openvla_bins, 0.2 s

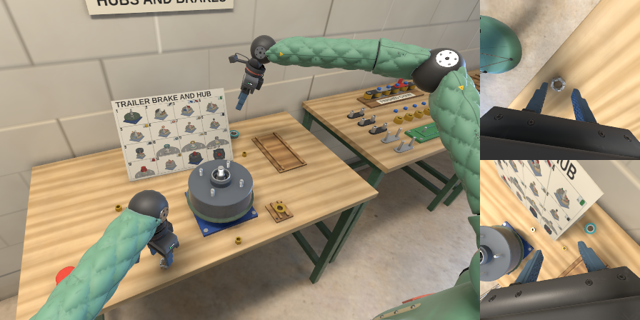R 1 -221 1013, -37 68 63, 11 -64 76, 68. L -219 267 748, -5 75 66, -83 -40 38, 46. Base. Camera 757, 6 -75 -66

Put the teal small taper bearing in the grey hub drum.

122 95 150 127 145 141 158 128 131 129 127 126 128 107 128 128 128
